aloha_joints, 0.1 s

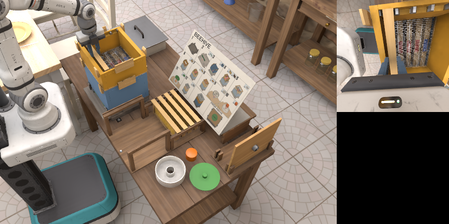R joints -25 -2 129 0 53 107, 372 144 348, 0 -1 -100, 99 14 0, 21. Torso joints 520. Base. Camera 226 -966 1288, 25 56 -79, 91 -42 0
[-0.437, -0.032, 2.246, -0.008, 0.928, 1.869, 0.19, 0.520, 0.000, 0.000, 0.000]

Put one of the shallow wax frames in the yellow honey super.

[-0.437, -0.031, 2.246, -0.008, 0.927, 1.869, 0.33, 0.520, 0.000, 0.000, 0.000]
